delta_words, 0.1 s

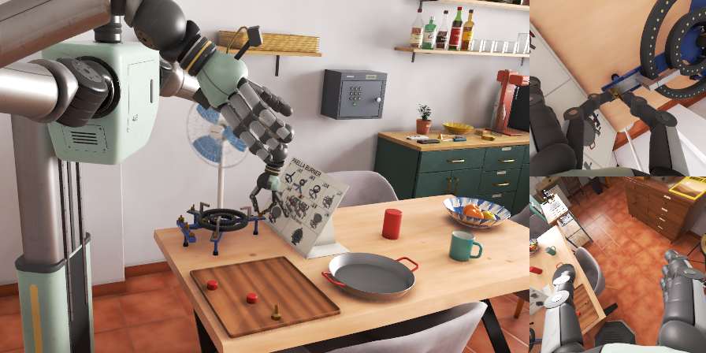R 31 147 761, 80 60 1, -13 19 -97, 126, tips 0 -75 145, 23 74 147, 0 74 147, -23 74 147. L 27 685 1795, -21 97 -11, -97 -20 12, 15, tips 0 17 145, 23 -102 129, 0 -15 146, -23 -101 131. Base. Camera 789, 2 29 96, 100 -6 0

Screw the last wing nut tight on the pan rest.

R right 1 L down 2 tipnear 5 cw 25 tipright 3 open 1t500500500i500499500m500500500r500498498
